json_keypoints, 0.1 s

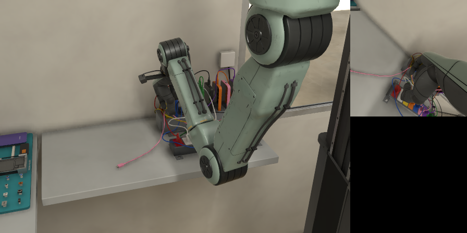R 285 -507 1001, -16 4 -99, 28 -96 -9, 17, tips 22 31 129, 23 82 131, 8 52 90, -14 49 80. Camera 285 672 1612, -2 -88 -47, -100 2 -1
{"arm": {"points": [304.1, -512.3, 1119.5, 280.1, -489.3, 1002.7, 290.5, -525.1, 999.5], "thumb": [22.1, 30.7, 128.5], "index": [22.7, 82.3, 130.5], "middle": [8.0, 52.2, 89.9], "ring": [-13.6, 48.6, 79.6]}}

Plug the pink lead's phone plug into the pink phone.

{"arm": {"points": [321.5, -496.5, 1113.3, 317.4, -473.9, 994.0, 330.7, -508.9, 992.8], "thumb": [22.4, 29.9, 128.5], "index": [21.6, 82.8, 130.1], "middle": [7.7, 52.6, 90.5], "ring": [-13.6, 48.2, 79.6]}}
